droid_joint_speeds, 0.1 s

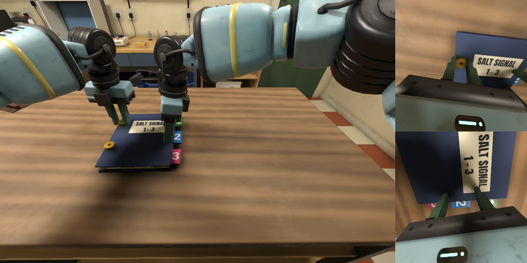R joints 152 7 -121 71 -47 65 142, 598 4 41, 2 21 -98, 100 -4 1, 60. L joints 135 15 -93 54 -82 95 22, 666 140 44, 0 1 -100, -29 -96 -1, 24. Torso joints 272. Base. Head -11 41. Camera 236 -16 340, 74 -14 -66, -19 -98 0

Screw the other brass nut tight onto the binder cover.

[0.00, 0.00, 0.00, 0.01, 0.00, 0.00, 0.00, 0.46, -0.03, 0.01, 0.08, 0.04, -0.08, 0.03, -2.06, 0.89, 0.000, 0.000, 0.000, 0.00, 0.00, 0.00]
